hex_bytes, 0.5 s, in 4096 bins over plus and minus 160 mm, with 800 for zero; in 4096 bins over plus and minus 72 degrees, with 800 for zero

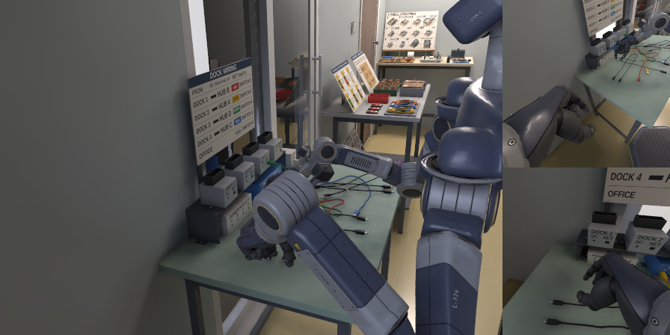R 34 591 1108, -30 82 -49, -86 -1 51, 13, tips 15 27 124, 15 67 126, 6 43 74, -10 40 66, -21 39 59. L 29 441 638, 29 93 24, 64 0 -77, 14, tips 15 -26 124, 16 -68 126, 6 -43 74, -10 -41 66, -21 -39 59. Base. Camera 714, -2 38 92, 100 6 0

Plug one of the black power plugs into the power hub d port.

7DB728C5A8BA80470FDFD800800800800800800800800800800800800800800800800800800800800800DA5800800800800800800800800800800800800800800800800800800
